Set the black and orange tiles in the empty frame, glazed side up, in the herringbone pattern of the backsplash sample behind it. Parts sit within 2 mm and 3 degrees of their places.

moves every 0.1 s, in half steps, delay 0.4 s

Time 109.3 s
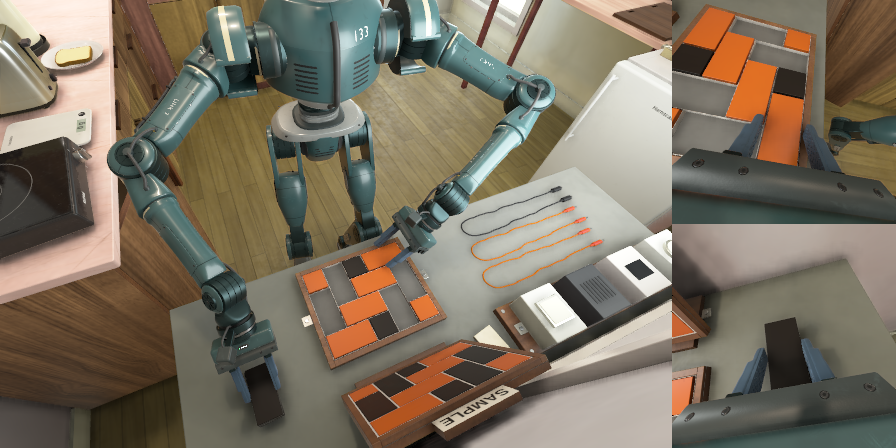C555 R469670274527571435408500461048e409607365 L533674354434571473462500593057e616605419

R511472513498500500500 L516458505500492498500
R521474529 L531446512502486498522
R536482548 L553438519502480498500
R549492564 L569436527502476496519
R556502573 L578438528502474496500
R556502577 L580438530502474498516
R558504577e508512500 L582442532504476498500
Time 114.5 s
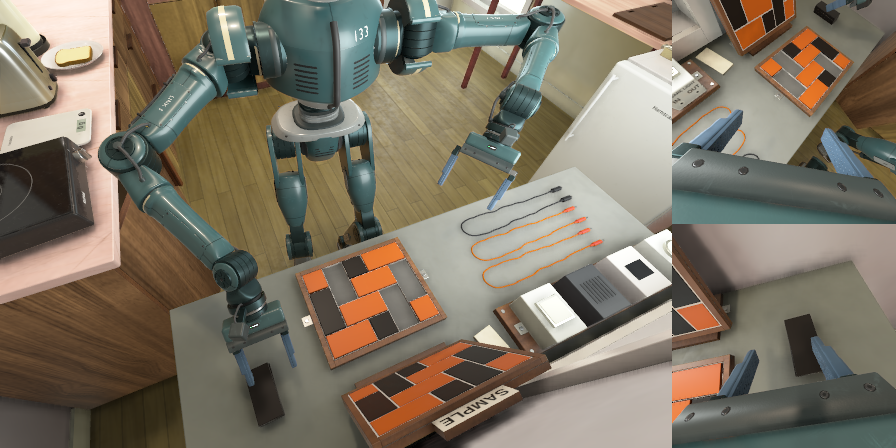C555 R473664280527571435408500462074e406605366 L576635371461577449421500561110e631587466

R500502500
hold
hold
hold
hold
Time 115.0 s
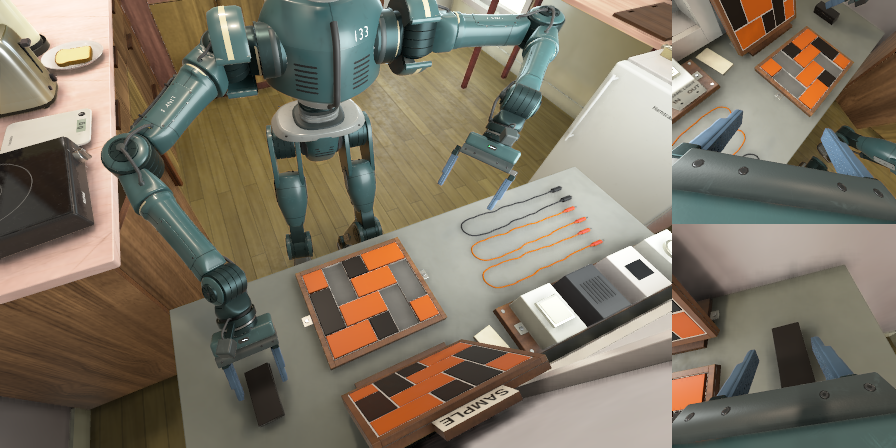C555 R469666276527571435408500462074e407605365 L576635371461577449421500561110e631587466

R500510494500496500500
R497522488500494500495
R497528486
R497524488500498500490
R500518494500498500500
R498514498
hold
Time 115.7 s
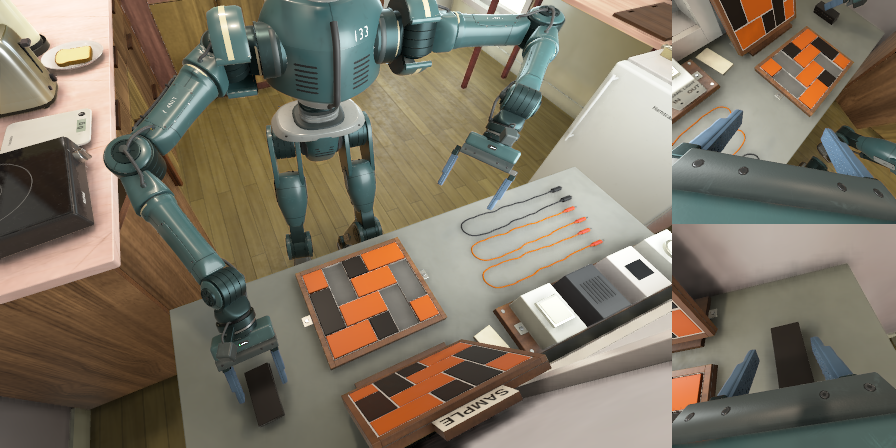C555 R469668274529571435409500459069e408606365 L576635371461577449421500561110e631587466

hold
hold
R500500500500500500482
R500500500
hold
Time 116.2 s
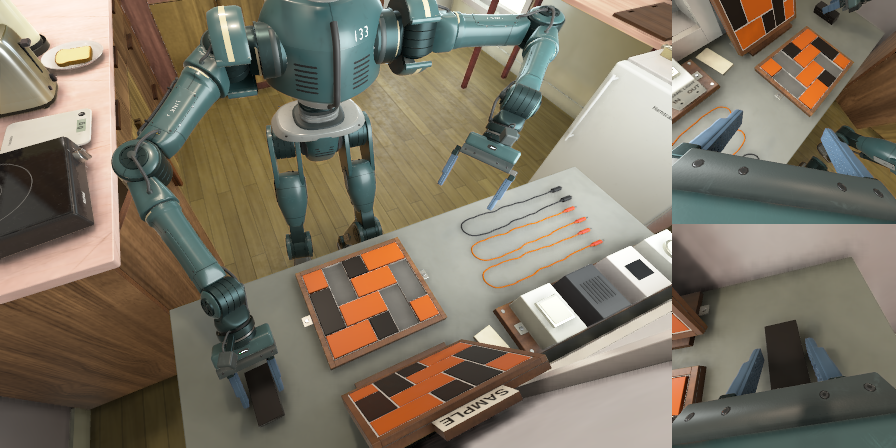C555 R469673273529571436409500458059e410608365 L576635371461577449421500561110e631587466

hold
hold
hold
hold
hold
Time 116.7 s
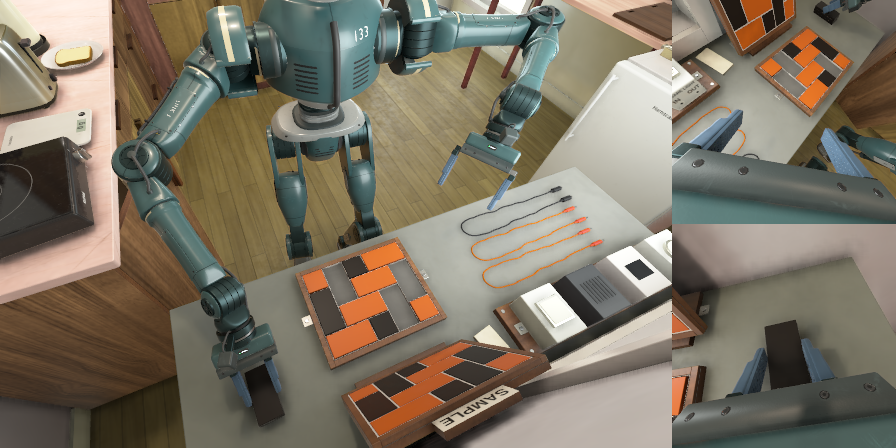C555 R469673273529571436409500458049e410608365 L576635371461577449421500561110e631587466

R500490502
R502480504
R513472517
R524472535
R539478558
R550488576500502500500e484500509
R558496587e488506509
R559500591500502500500e496512506
R559502591e502518504
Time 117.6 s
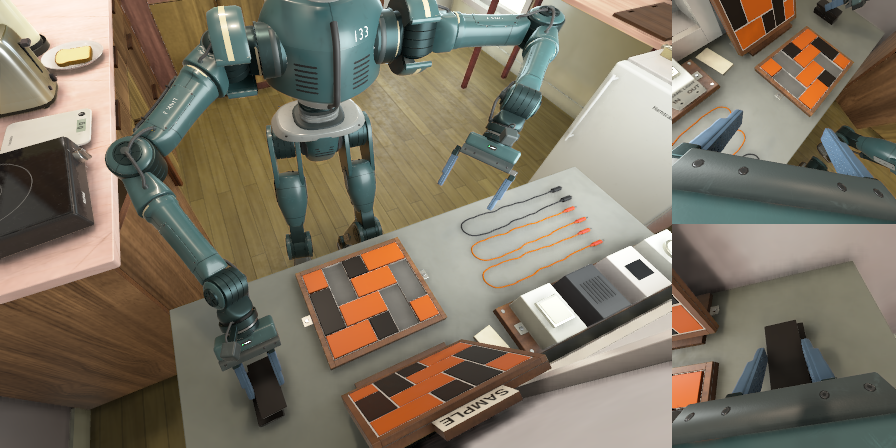C555 R471668277529571436409500458049e408606365 L576635370461577449421500561110e631587466

R563500591500502500500e510518499
R563500591
R561500591
R561500591500502500500
R558502587
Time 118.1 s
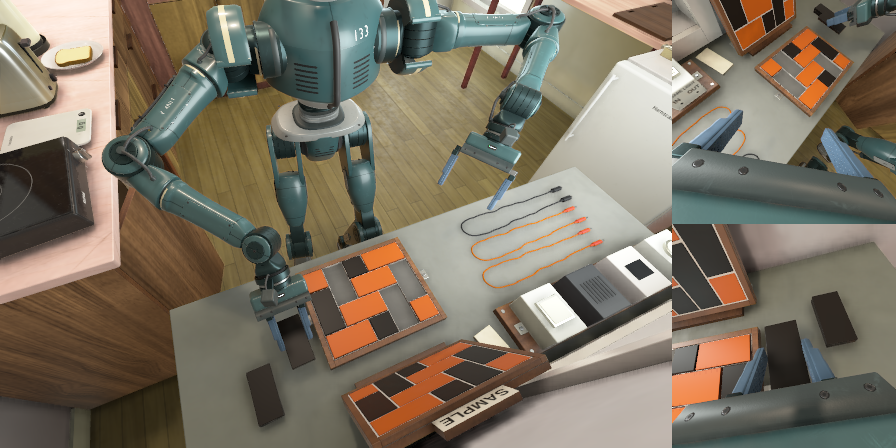C555 R485666299528571435408500460049e405608367 L576635371461577449421500561110e631587466

R550504574e542520490
R539508558502502502500
R526510539
R515514525
R506512510
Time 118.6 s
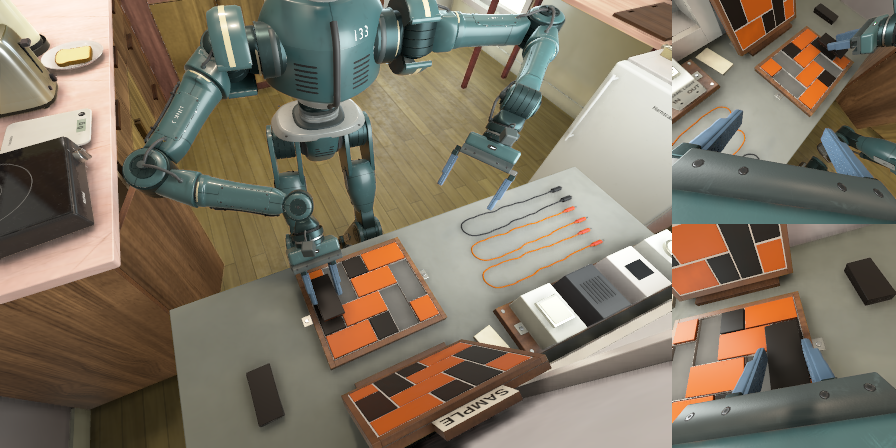C555 R501666323527570434408500461049e412615366 L576635371461577449421500561110e631587466

R502510504
R500506500
hold
hold
R500500500
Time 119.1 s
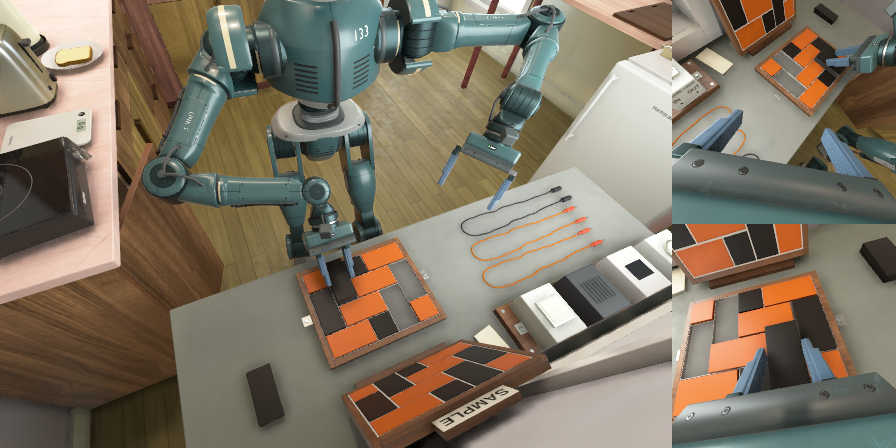C555 R507669333526571435407499462049e419619365 L576635371461577449421500561110e631587466

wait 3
R502506500498500498500e504490494
R502512500e507478488
R502514500498500498500e511466481
R500512500e513462481
R498510500e511470485
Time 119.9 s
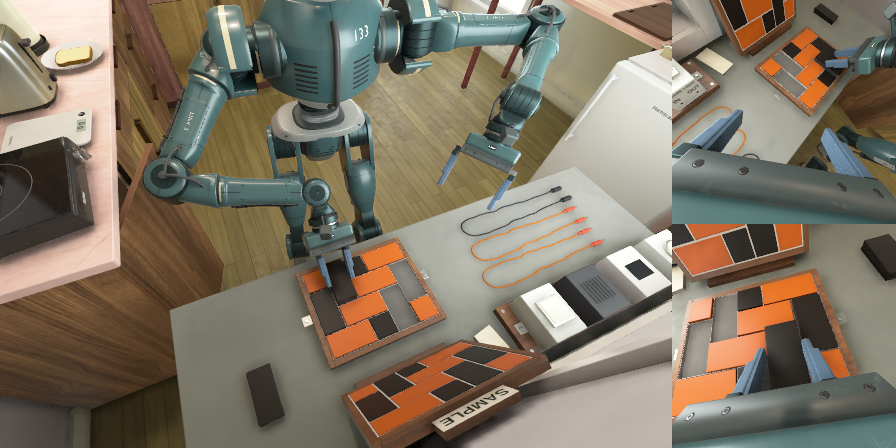C555 R507670333526571435407499462049e419619365 L576635371461577449421500561110e631587466

R498506500500500500510e508482492
R500504500500500500508
hold
hold
hold
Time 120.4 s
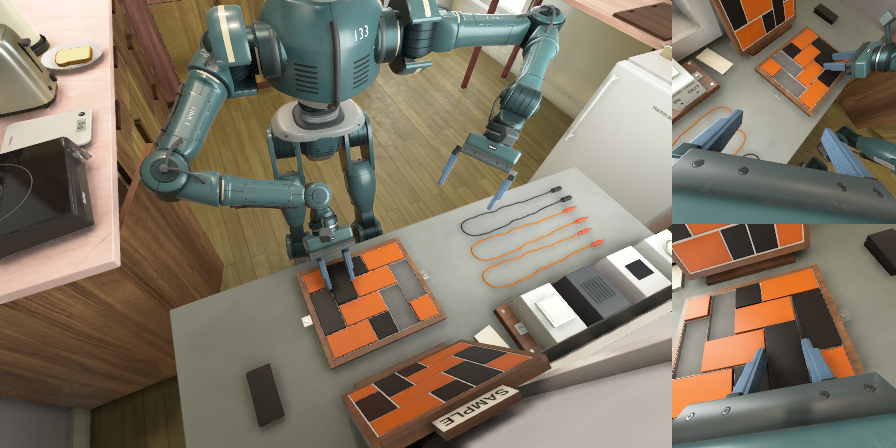C555 R508673333527570434407500462049e422612362 L576635371461577449421500561110e631587466

hold
R500490500
R498478496500500500514
R487470483
R476470465500498500517
R461476444
R448486427
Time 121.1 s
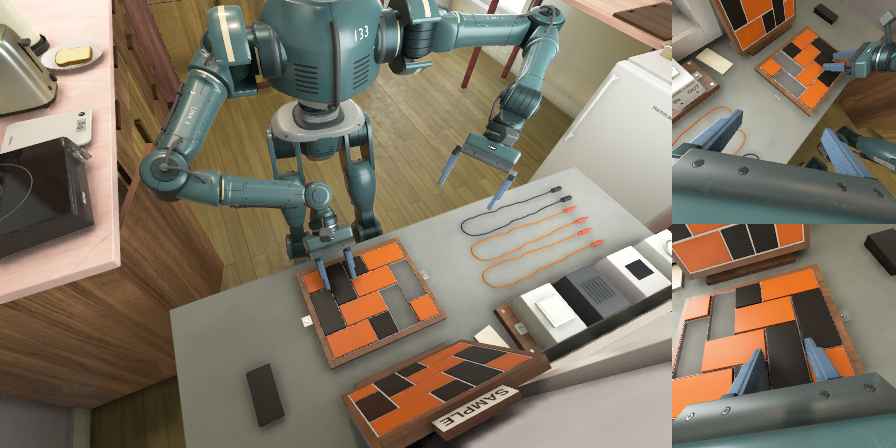C555 R508672333527570434407500462057e422611361 L576635371461577449421500561110e631587466

R442494415500498500500e457470512
R439496411
R437496411
R438498413502498500500
R439498411
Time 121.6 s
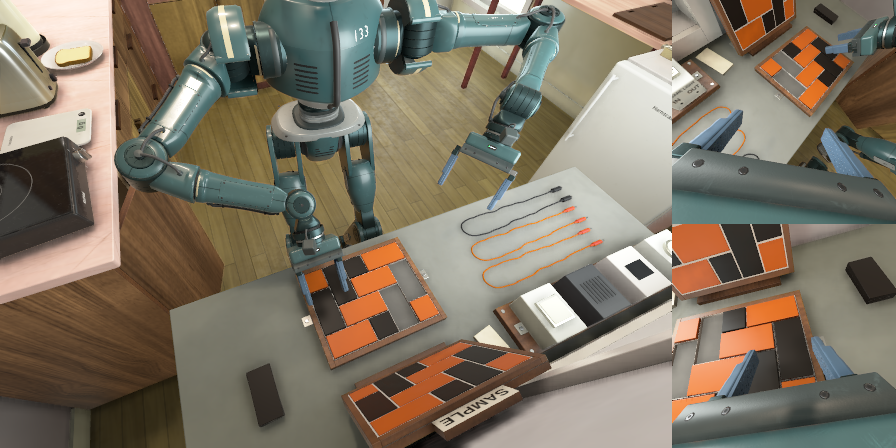C555 R499666319528570434408500461074e414605362 L576635371461577449421500561110e631587466

R439500411e494480500
R440502415e502480496
R444504419500498502500e512482491
R450508430
R463510446500498500500
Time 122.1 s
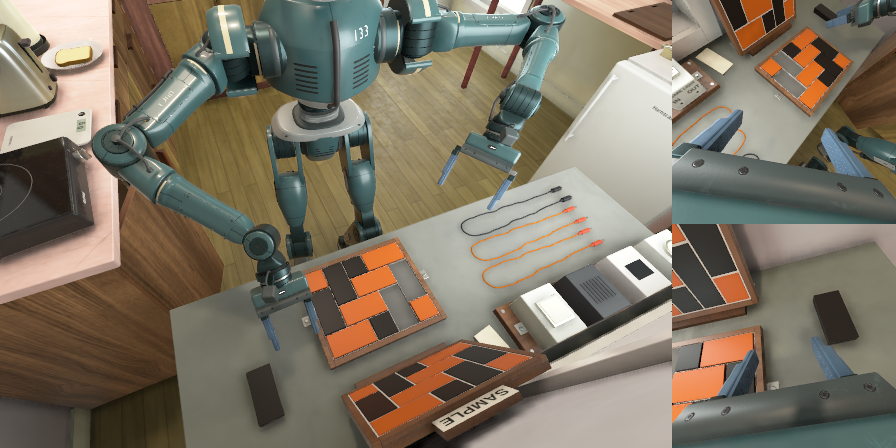C555 R483666296529570435409500459074e406599365 L576635371461577449421500561110e631587466

R476510465
R487506479
R494506492
hold
R500502500
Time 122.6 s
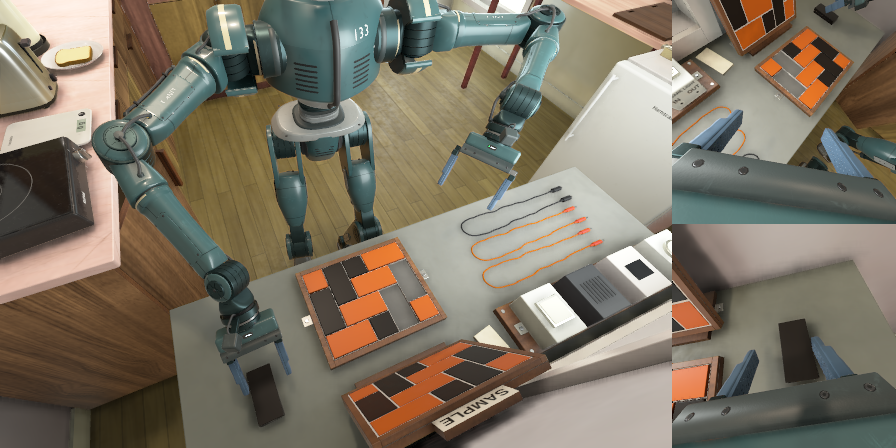C555 R471667277530571436409500458074e409596363 L576635371461577449421500561110e631587466

hold
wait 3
R500512494500502500500
R499522488500504500495
R499526486500506500500
R499522490500504500485
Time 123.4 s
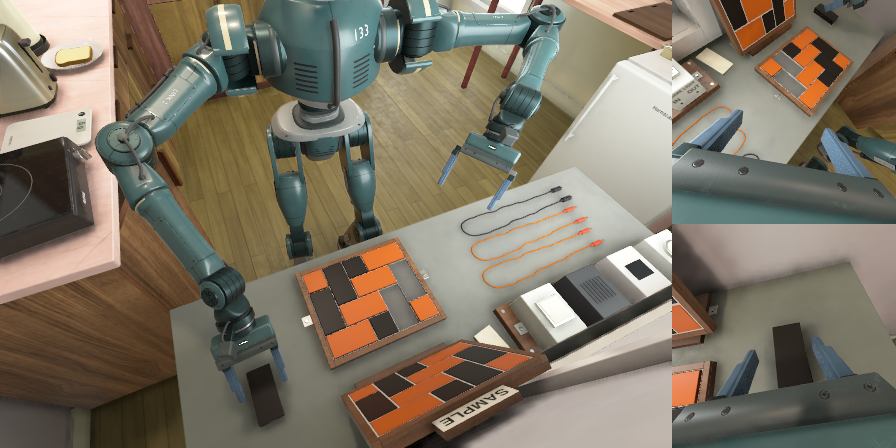C555 R469668276530570436409500458074e410596363 L576635371461577449421500561110e631587466

R498518494
R500512498
hold
hold
hold
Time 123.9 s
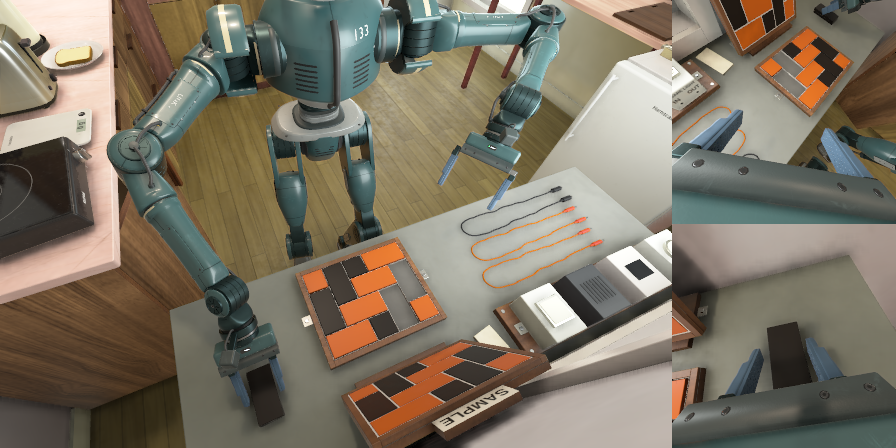C555 R469674273528571435408500461059e413599362 L576635371461577449421500561110e631587466

R498500500500500500482
hold
hold
hold
hold
hold
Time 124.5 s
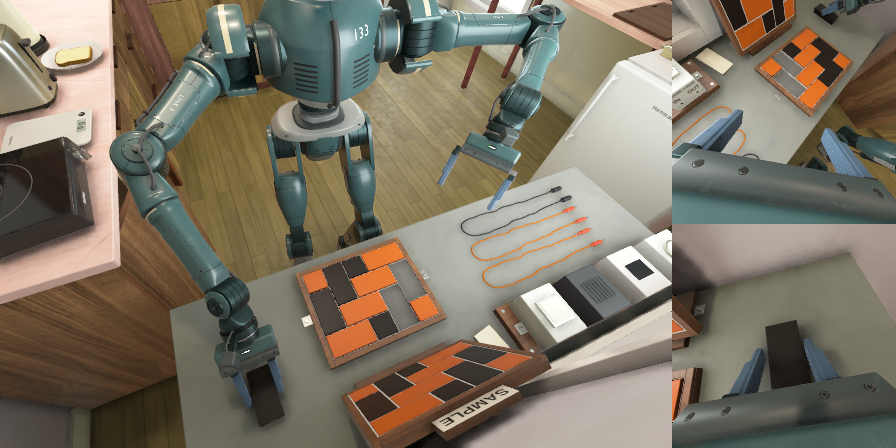C555 R469675273528571435408500461050e414600361 L576635371461577449421500561110e631587466

R502490500
R506478502
R519464511
R537462522e496478498
R562470537500502500500e506486496
R581484548e520500491
R595492557e528512491
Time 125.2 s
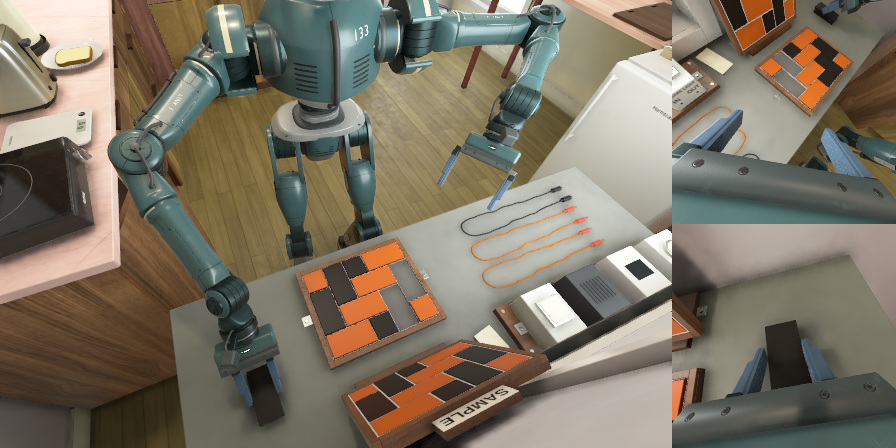C555 R470673273528571435408500461049e413599362 L576635370461577449421500561110e631587466

R597498559e535512488
R597500559e545512486
R599500559e553512485
R597500557e557514487
R597500559e564516489
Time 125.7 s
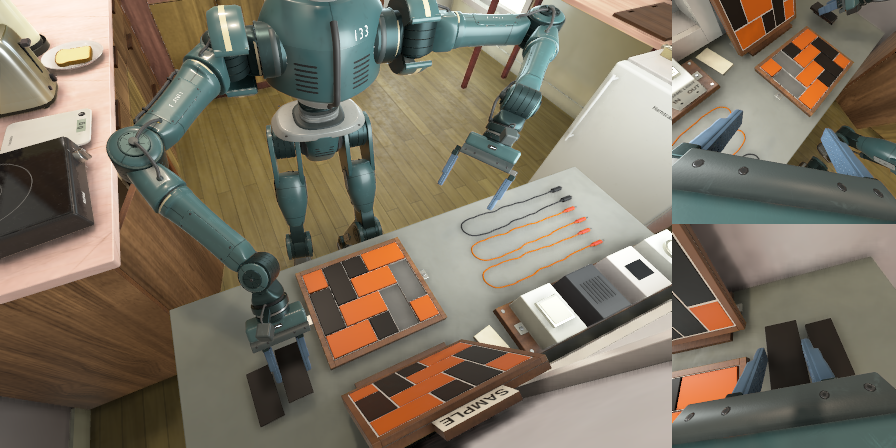C555 R486666284527571434408500462049e416598360 L576635371461577449421500561110e631587466

R597500559e570514490
R597500559498500500500e574514494
R595502557e576516498
R591502555e578514502
R579504548e570512504
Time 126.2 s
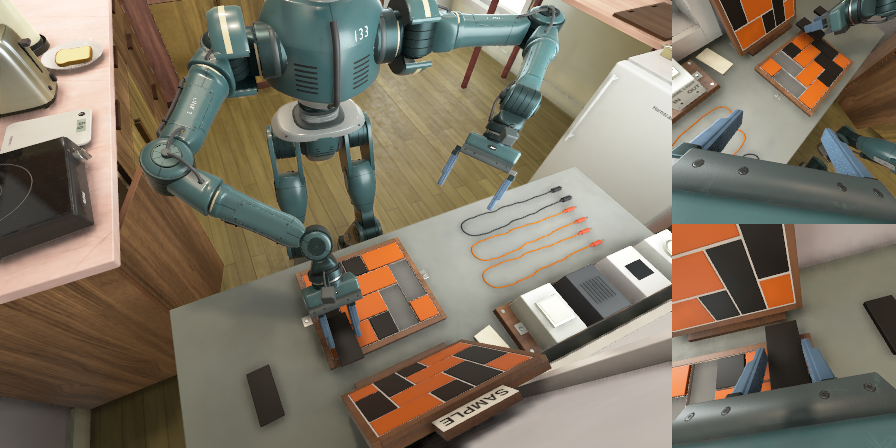C555 R512666299527571435408500462049e430601357 L576635371461577449421500561110e631587466

R564506537e558510507
R541510524
R525510515
R510512507
R504510502
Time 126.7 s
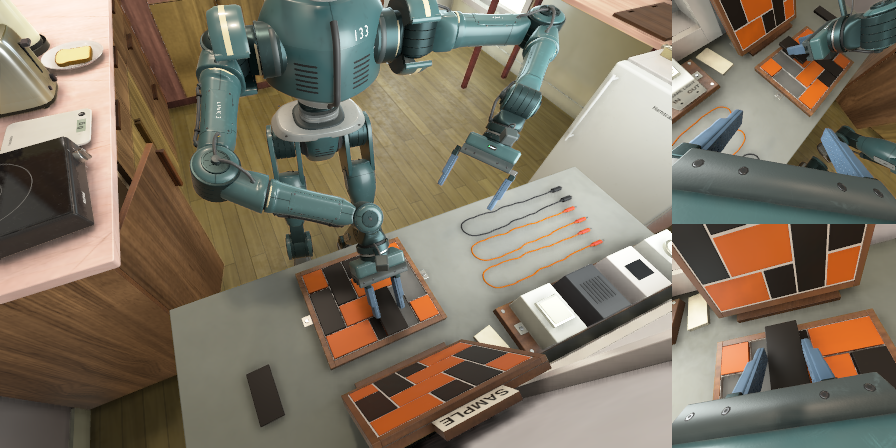C555 R536667315527570434407500462049e450605357 L577635371461577449421500561110e631587466

R500506500
hold
hold
R500500500
hold
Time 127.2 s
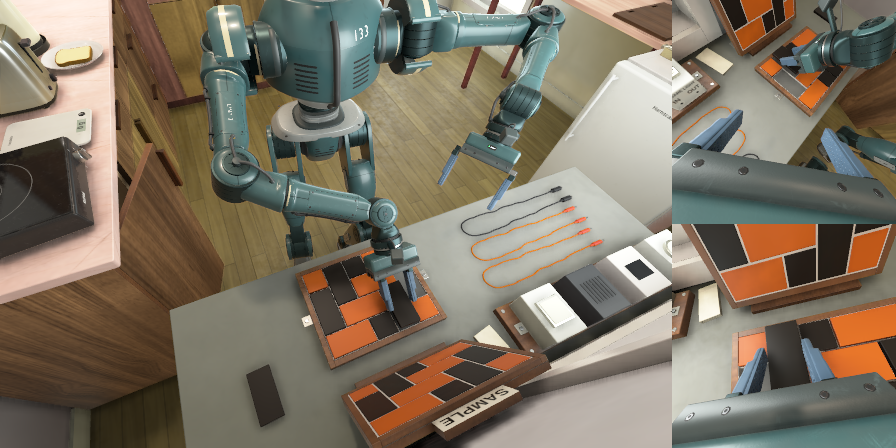C555 R542670318527570434408500462049e456607359 L576635371461577449421500561110e631587466

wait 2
R500506500
R500512500
R500514500
R502514500
R502510502
R500506500500500500510
R500502500502500500508
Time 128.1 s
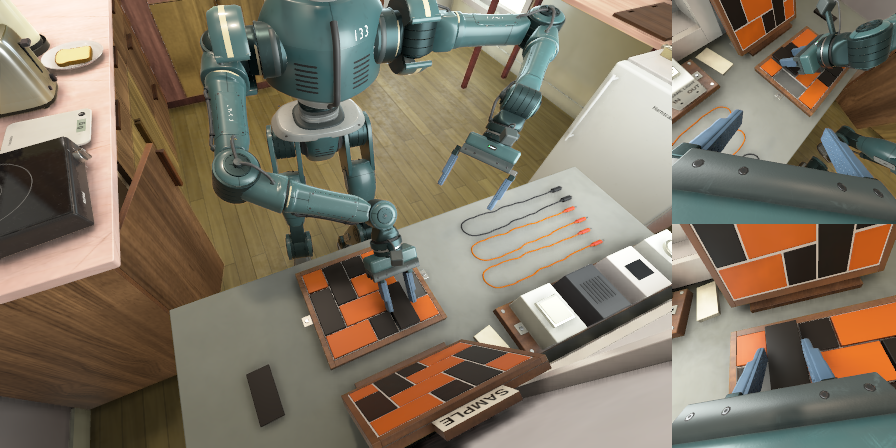C555 R542671318527570434407500462049e456608359 L576635371461577449421500561110e631587466

hold
R500500500500500500500
hold
hold
R498490500
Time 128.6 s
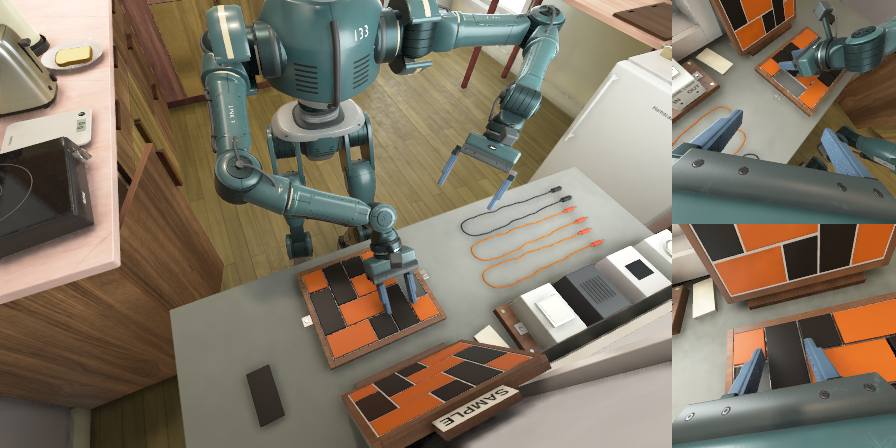C555 R542673318527571434408500462058e457609359 L576635371461577449421500561110e631587466

R496478498500500500514
R481470489
R463470478500500500517
R436478463
R417488452e423480492
R405498447e418480496
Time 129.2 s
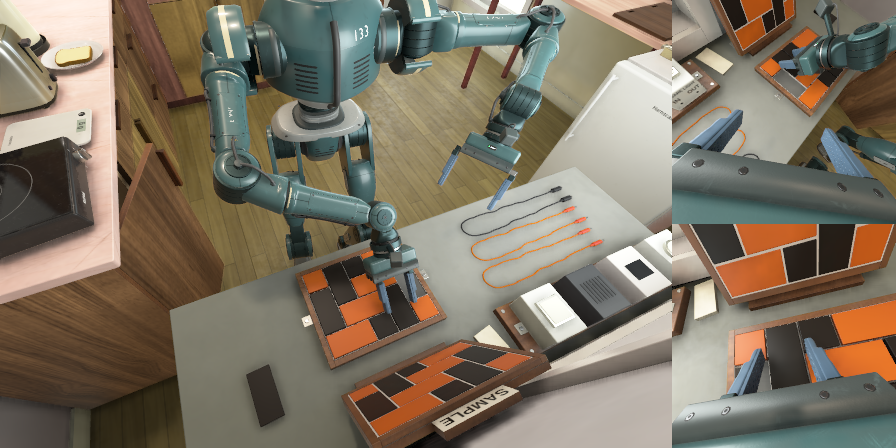C555 R542671318527571434408500462057e456608359 L576635371461577449421500561110e631587466

R403500445e422480500
R403502445
R401502445
R401500443
R403500445e441484513
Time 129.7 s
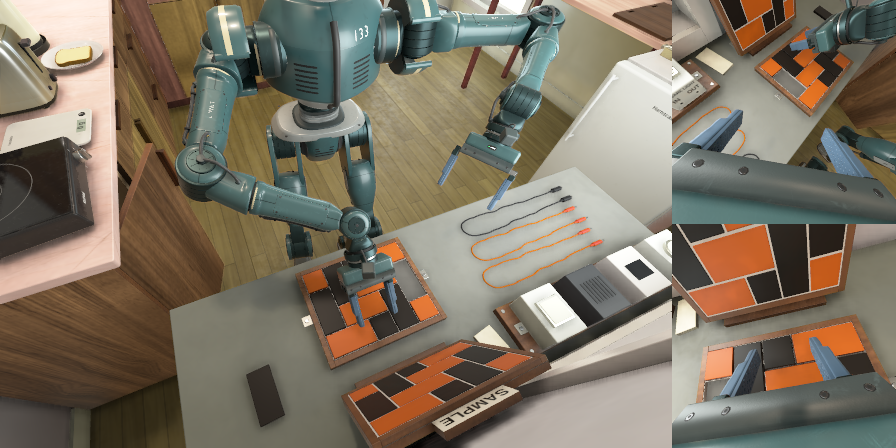C555 R525666308527570434408500462073e440603356 L576635371461577449421500561110e631587466

R403502445e445480515
R403502445
R403506445
R407508447
R424512456
